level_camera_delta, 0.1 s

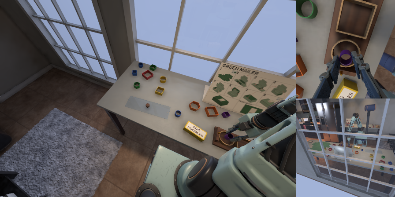R 477 622 179, -1 100 0, 7 0 -100, 32. Base. Camera 711, 0 82 57, 100 0 0

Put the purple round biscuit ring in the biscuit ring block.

R500515500500500500491 B500500500
